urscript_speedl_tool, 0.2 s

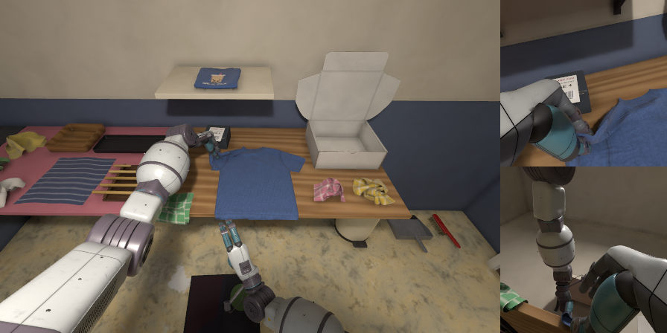R -88 717 428, -43 9 90, -4 -100 8, 44, tips 21 26 153, 30 90 155, 6 90 154. L -155 679 815, 38 92 6, 3 5 -100, 0, tips 18 -46 154, 31 -61 154, 6 -63 153. Base. Head 0 43. Camera 1504, 0 68 73, 100 0 0

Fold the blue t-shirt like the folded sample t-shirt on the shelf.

speedl(in_tool([0.015, -0.002, -0.030, 0.00, 0.00, 0.00]), a=5) # right
rq_move(162) # right
set_thumb([0.000, 0.000, 0.000]) # right
set_index([0.000, 0.000, 0.000]) # right
set_middle([0.000, 0.000, 0.000]) # right
speedl(in_tool([-0.001, 0.033, -0.004, 0.00, 0.00, 0.00]), a=5) # left
rq_move(255) # left
set_thumb([0.000, 0.000, 0.000]) # left
set_index([0.000, 0.000, 0.000]) # left
set_middle([0.000, 0.000, 0.000]) # left
set_base([0.031, 0.000, 0.00])
set_head([0.00, 0.00])
